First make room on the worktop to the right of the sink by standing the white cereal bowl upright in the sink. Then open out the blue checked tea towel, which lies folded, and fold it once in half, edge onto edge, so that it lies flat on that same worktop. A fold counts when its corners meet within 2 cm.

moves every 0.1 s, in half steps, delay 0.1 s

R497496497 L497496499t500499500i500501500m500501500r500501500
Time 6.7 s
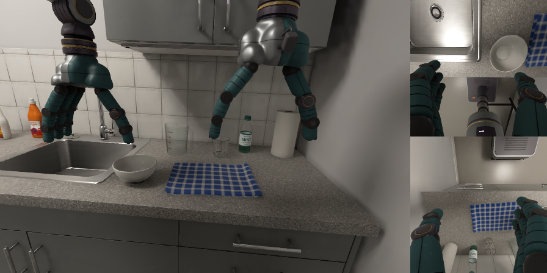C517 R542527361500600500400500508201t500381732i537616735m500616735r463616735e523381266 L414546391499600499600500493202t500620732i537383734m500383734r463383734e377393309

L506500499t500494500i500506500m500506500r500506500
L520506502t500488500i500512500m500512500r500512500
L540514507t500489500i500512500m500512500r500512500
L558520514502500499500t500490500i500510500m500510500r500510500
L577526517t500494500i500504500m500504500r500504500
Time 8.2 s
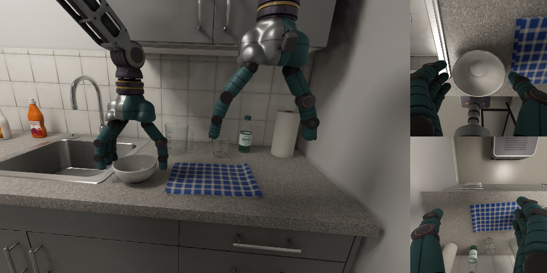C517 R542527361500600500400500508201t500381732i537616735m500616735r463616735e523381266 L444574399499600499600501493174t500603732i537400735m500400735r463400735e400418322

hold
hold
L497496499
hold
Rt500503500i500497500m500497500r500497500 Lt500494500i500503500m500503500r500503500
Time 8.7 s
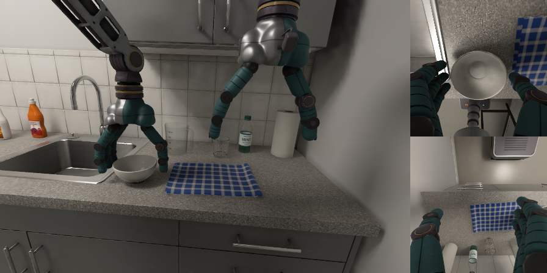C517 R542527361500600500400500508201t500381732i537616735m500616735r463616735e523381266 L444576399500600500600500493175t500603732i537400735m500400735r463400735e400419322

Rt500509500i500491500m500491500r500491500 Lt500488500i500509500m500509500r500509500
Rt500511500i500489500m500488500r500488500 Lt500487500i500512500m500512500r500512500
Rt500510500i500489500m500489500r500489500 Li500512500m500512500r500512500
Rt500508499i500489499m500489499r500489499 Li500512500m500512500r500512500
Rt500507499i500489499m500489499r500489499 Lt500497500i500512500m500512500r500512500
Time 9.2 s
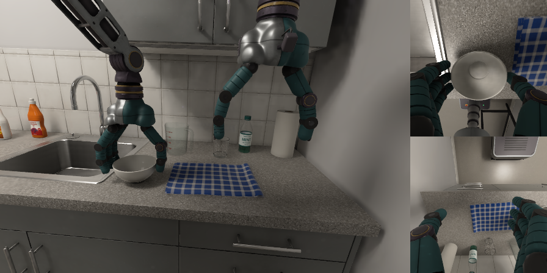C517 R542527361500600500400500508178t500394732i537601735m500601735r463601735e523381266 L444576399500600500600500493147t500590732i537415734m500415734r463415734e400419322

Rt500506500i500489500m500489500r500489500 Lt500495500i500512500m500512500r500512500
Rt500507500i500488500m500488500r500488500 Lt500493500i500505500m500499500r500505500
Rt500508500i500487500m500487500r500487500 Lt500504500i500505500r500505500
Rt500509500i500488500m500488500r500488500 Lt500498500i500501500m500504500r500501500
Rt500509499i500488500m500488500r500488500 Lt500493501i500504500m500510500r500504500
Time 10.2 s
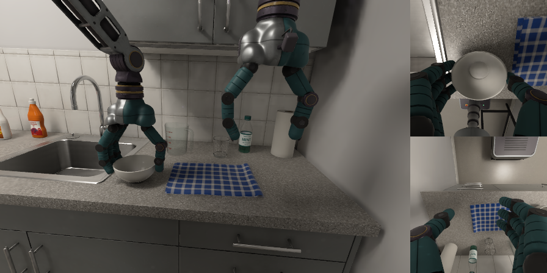C517 R542527361500600500400500508117t500419732i537565734m500564734r463564734e523381266 L444575399499600500600501493140t500587732i537426734m500419734r463427734e400419322

Rt500512500i500488500m500488500r500488500
Rt500511500i500489500m500490500r500490500
Rt500512500i500495500m500495500r500495500
Rt500512500i500496500m500496500r500496500
Rt500512500m500498500r500498500
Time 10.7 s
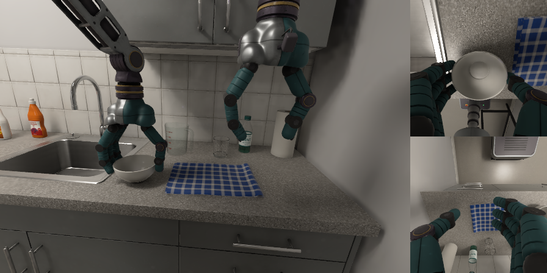C517 R542527361500600500400500508088t500435732i537552735m500552735r463552735e523381266 L444575399499600500600501493140t500588731i537427735m500420734r463427735e400419322

Rt500511500
Rt500502500i500498500m500498500r500498500
Rt500502500i500499500m500499500r500499500
Rt500502500
Rt500507499i500498500m500498500r500498500
Rt500503500i500501500m500501500r500501500
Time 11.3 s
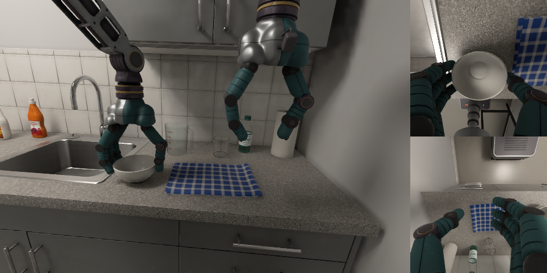C517 R542527361500600500400500508076t500445732i537550735m500550735r463550735e523381266 L444575399499600500600501493140t500588731i537427735m500420734r463427735e400419322

R496498500500506500500t500503500i500499500m500499500r500499500
R495500504500512500500t500500501i500501500m500501500r500501500
R492504508500520500500
R492506512500526500500
R490508513500532500500
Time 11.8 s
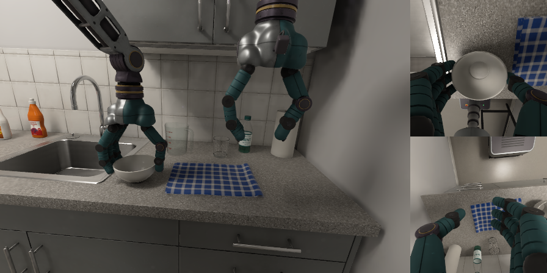C517 R541528363500600500402500520074t500447732i537550735m500550735r463550735e522382268 L444575399499600500600501493140t500588731i537427735m500420734r463427735e400419322

R488510518501536497500t500500499
R488512518501538497500
R488512518500538500500
R488510518500538500500
R490512517500538500500
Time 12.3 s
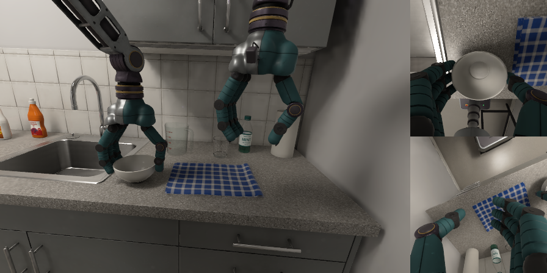C517 R539532367500600500414500552074t500447732i537550735m500550735r463550735e519385274 L444575399499600500600501493140t500588731i537427735m500420734r463427735e400419322

R488510518502538499500
R490510517502538499500 L497494497
R487512516502538499500 L497480497
R488512518499538498500 L495462498
R488510518499538498500 L490444502
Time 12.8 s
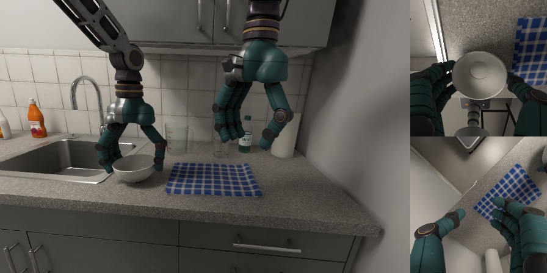C517 R537536373500600500437500578074t500447731i537550735m500550735r463550735e516387281 L444573399499600500600501493138t500587731i537428735m500421734r463428735e399417321

R486510519502536499500 L477434508
R487510516502536499500 L451444517
R489510515502538499500 L422466527
R488510518502538499500 L399486534
R489512520502538499500 L391494540
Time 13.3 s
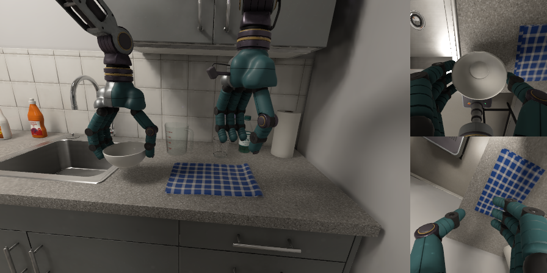C517 R535540378500600500467500594074t500447731i537550735m500550735r463550735e512390287 L431563404500600500600500493138t500587731i537428735m500421734r463428735e390411320

R488512518500538500500 L389494541
R488512518500538500500 L391494540
R490510517502538499500 L393494539e440524521
R487512516502538499500 L393496539
R490510517502538499500 L393496546
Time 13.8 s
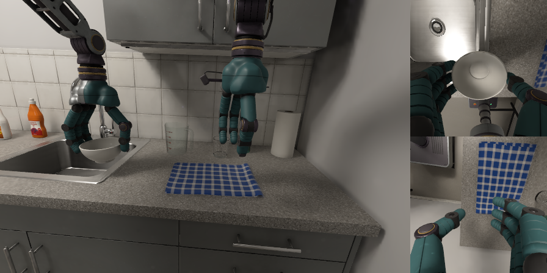C517 R532544383500600500501500600074t500447731i537550735m500550735r463550735e508393293 L404563415500600499600500493138t500587731i537428735m500421734r463428735e375414325

R488510518502536499500 L396498547
R490512517502536499500 L397500550
R490512517500538500500 L400506551
R490512517500538500500 L409528547
R489510520502538499500 L425554538
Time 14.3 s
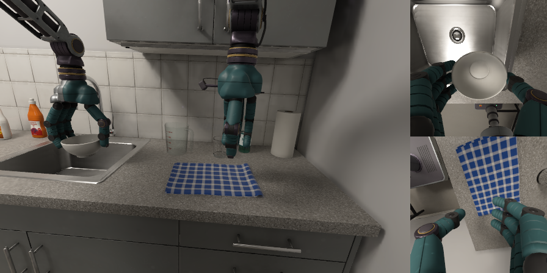C517 R530548388500600499535501594074t500447731i537550735m500550735r463550735e503397299 L379566428501600499600499493138t500587731i537428735m500421734r463428735e363425330

R490512517502538499500 L453584522
R490510517502538499500 L480602509
R490510517500536500500 L500610500
R490512517500536500500 L501610497505498502500
R492512517502538499500 L503606497
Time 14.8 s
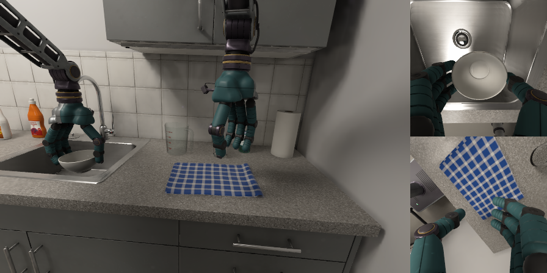C517 R528552393500600499564501577074t500447731i537550735m500550735r463550735e498402304 L372591431500600498600499493138t500587731i537428735m500421734r463428735e362445337

R490512517502538499500 L503600497
R491510519502538499500 L503582497e501576513
R490510517500536500500 L501566497
R492510512502530499500 L501548497
R493506509502524499500 L501538497
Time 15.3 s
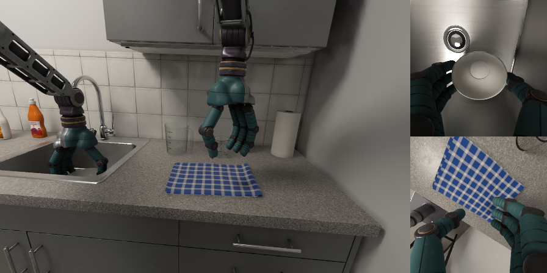C517 R525555398500600499585500552074t500447731i537550735m500550735r463550735e493406309 L373612431500600499600500493138t500587731i537428735m500421734r463428735e362461339

R495504504502518499500 L500528496
R495500504502512499500 L501520497
L501510497
hold
hold
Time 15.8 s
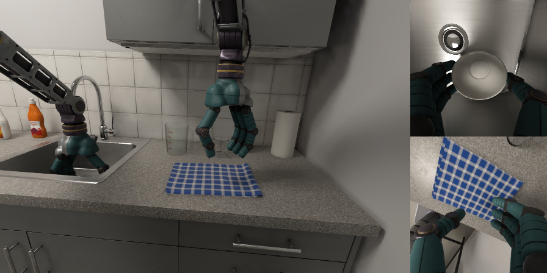C517 R525557399500600500590500544074t500447731i537550735m500550735r463550735e492407310 L373618431500600500600500494138t500587731i537428734m500421734r463428734e363465340

L498498496
hold
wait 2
R498492496
hold
hold
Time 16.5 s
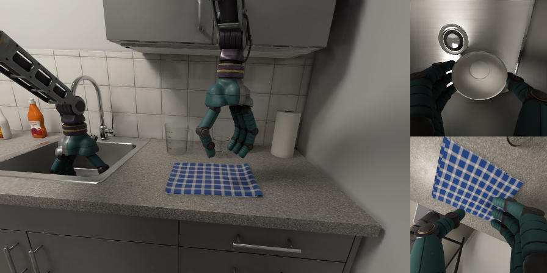C517 R525556399500600500590500544074t500447731i537550735m500550735r463550735e492407310 L373618431500600500600500493138t500587731i537428734m500421734r463428734e363465340

R498496496
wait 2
R496498500500506500500 L498500496t500491501i500504500m500506501r500503500
R491500499500512500500 Lt500499500i500501500m500501500r500501500
R486502502500518500500 Lt500501500i500499500m500499500r500499500
R482504503500522500500 Lt500501500i500498500m500498500r500498500
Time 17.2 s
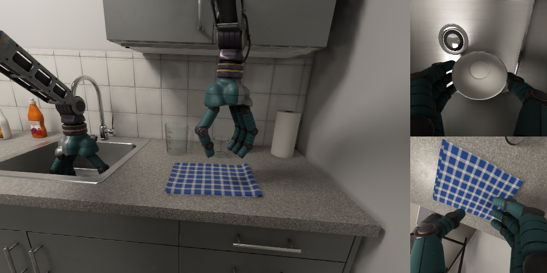C517 R524557400500600500593500537074t500447731i537550735m500550735r463550735e490407311 L373618431500600500600500493140t500589731i537428734m500420734r463428734e363465340

R476506506500530500500 Lt500501500i500497500m500497500r500497500
R473508507500534500500 Lt500502500i500497500m500497500r500497500
R473508507500536500500 Lt500505500i500487500m500492500r500488500
R472508505499536498500 Lt500510500i500483500m500489500r500483500
R472508505502536499500 Lt500516500i500480500m500485500r500480500
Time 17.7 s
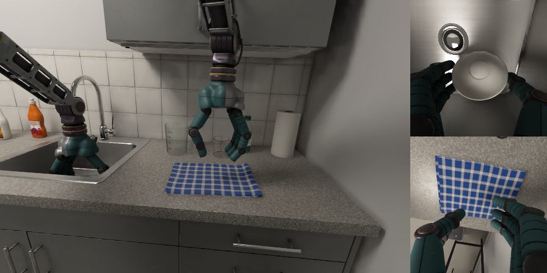C517 R517560402500600499600500508074t500447731i537550735m500550735r463550735e484410314 L372618431500600500600500493154t500594731i537416735m500412734r463417735e363465340

R472508505502536499500 L501492497t500515500i500483500m500485500r500482500
R474510505500536500500 L500480496t500514501i500486500m500483500r500481500
R473510507500536500500 L499462494t500513500i500489500m500484500r500484500
R475510507499536498500 L499438492t500508501i500489500m500490501r500489500
R472508505502538499500 L499418487t500501501i500491500m500496501r500495500
